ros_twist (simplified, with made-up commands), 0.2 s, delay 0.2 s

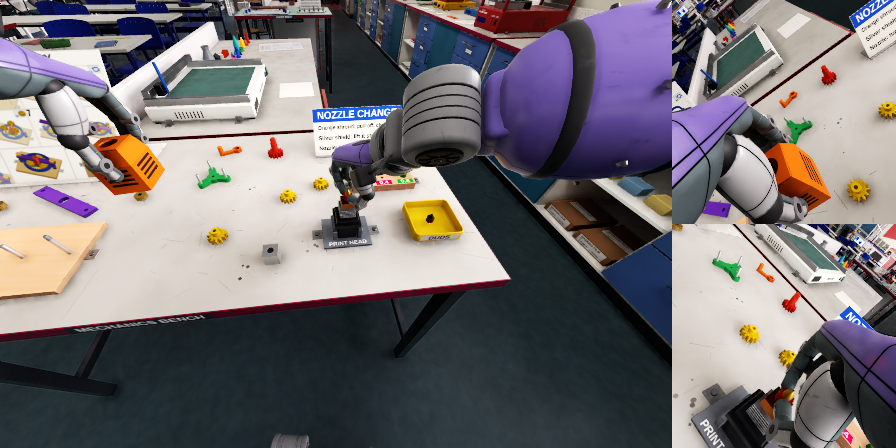R 509 25 95, 7 6 -100, 79 61 9, 4, tips 18 33 106, 19 59 108, 6 44 72, -10 40 64. L 427 320 207, 0 0 -100, -97 -24 0, 45, tips 16 -18 125, 24 -78 126, 6 -78 125, -10 -44 55. Camera 196 9 379, 66 8 -75, 12 -99 0

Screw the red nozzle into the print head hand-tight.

right_twist: {linear: {x: -0.002, y: -0.002, z: -0.003}, angular: {x: -0.05, y: 0.04, z: -1.00}}
right_gripper: {position: 0.000}
right_thumb: {thumb_x: 0.000, thumb_y: 0.000, thumb_z: 0.000}
right_index: {index_x: 0.000, index_y: 0.000, index_z: 0.000}
right_middle: {middle_x: 0.000, middle_y: 0.000, middle_z: -0.009}
right_ring: {ring_x: 0.000, ring_y: 0.000, ring_z: -0.009}
left_twist: {linear: {x: 0.000, y: 0.000, z: 0.000}, angular: {x: 0.00, y: 0.00, z: 0.00}}
left_gripper: {position: 0.029}
left_thumb: {thumb_x: 0.000, thumb_y: 0.000, thumb_z: 0.000}
left_index: {index_x: 0.000, index_y: 0.000, index_z: 0.000}
left_middle: {middle_x: 0.000, middle_y: 0.000, middle_z: 0.000}
left_ring: {ring_x: 0.000, ring_y: 0.000, ring_z: 0.000}
